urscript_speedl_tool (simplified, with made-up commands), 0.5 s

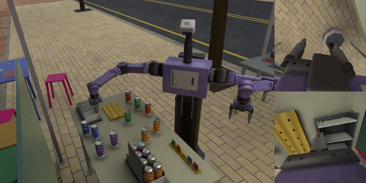R -379 974 1452, 0 100 0, -90 0 -44, 3. L 568 826 1069, 0 100 0, -92 0 39, 94. Base. Camera 1057, -3 49 87, 100 6 0

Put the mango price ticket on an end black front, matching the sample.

right: speedl(in_tool([0.000, 0.000, 0.018, 0.00, 0.00, 0.00]), a=5)
right: rq_move(255)
left: speedl(in_tool([0.000, 0.000, 0.000, 0.00, 0.00, 0.00]), a=5)
left: rq_move(0)
set_base([0.000, 0.000, 0.000])
